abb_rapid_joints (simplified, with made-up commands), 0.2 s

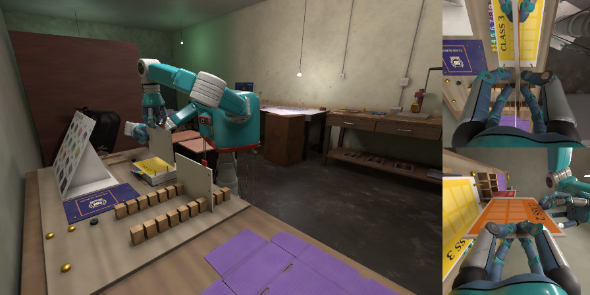R joints 63 4 -38 62 124 -63 -28, 443 171 173, -36 93 -2, 67 28 68, 4, tips 0 -8 121, 8 0 122, 0 10 123, -9 0 122. L joints 94 71 -61 108 -69 103 -53, 412 262 243, -1 0 -100, -41 -91 1, 24, tips 0 19 123, 19 0 123, 0 -19 123, -19 0 123. Torso joints 404. Base. Camera 452 1148 410, -32 -90 -30, -94 34 -1
T_ROB_R: MoveAbsJ [62.7,4.4,-37.7,61.5,124.0,-63.2,-27.8], v10, fine, tool0;
T_ROB_R: g_MoveTo 3.8;
T_ROB_R: Set_thumb [0.0,-7.6,121.4];
T_ROB_R: Set_index [7.9,0.0,122.5];
T_ROB_R: Set_middle [0.0,9.6,122.9];
T_ROB_R: Set_ring [-9.2,0.0,122.3];
T_ROB_L: MoveAbsJ [94.2,71.1,-61.4,108.2,-68.8,103.2,-52.6], v10, fine, tool0;
T_ROB_L: g_MoveTo 23.9;
T_ROB_L: Set_thumb [0.0,18.7,123.1];
T_ROB_L: Set_index [19.0,0.0,123.0];
T_ROB_L: Set_middle [0.0,-18.6,122.6];
T_ROB_L: Set_ring [-19.0,0.0,123.3];
Set_torso [403.9];
Set_base [0.0,0.0,0.0];

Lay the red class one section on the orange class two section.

T_ROB_R: MoveAbsJ [62.6,4.4,-37.6,61.6,124.0,-63.1,-27.9], v10, fine, tool0;
T_ROB_R: g_MoveTo 0.0;
T_ROB_R: Set_thumb [0.0,14.2,105.5];
T_ROB_R: Set_index [-23.4,0.0,93.1];
T_ROB_R: Set_middle [0.0,-24.8,93.2];
T_ROB_R: Set_ring [23.9,0.0,93.7];
T_ROB_L: MoveAbsJ [94.1,75.5,-59.8,109.0,-67.0,105.0,-55.2], v150, fine, tool0;
T_ROB_L: Set_thumb [0.0,19.1,123.3];
T_ROB_L: Set_index [19.1,0.0,123.0];
T_ROB_L: Set_middle [0.0,-18.8,122.6];
T_ROB_L: Set_ring [-19.2,0.0,123.2];
